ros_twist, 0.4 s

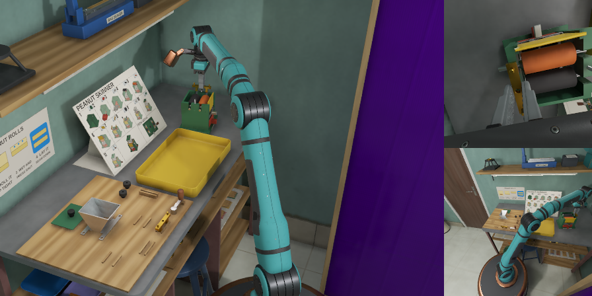R 858 325 170, 0 0 -100, -99 16 0, 13. Base. Camera -1182 163 1146, 84 3 -54, 5 -100 2

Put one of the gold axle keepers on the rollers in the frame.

twist: {linear: {x: -0.001, y: -0.001, z: -0.008}, angular: {x: 0.00, y: 0.00, z: 0.00}}
gripper: {position: 0.000}
cmd_vel: {linear: {x: 0.000, y: 0.000}, angular: {z: 0.000}}
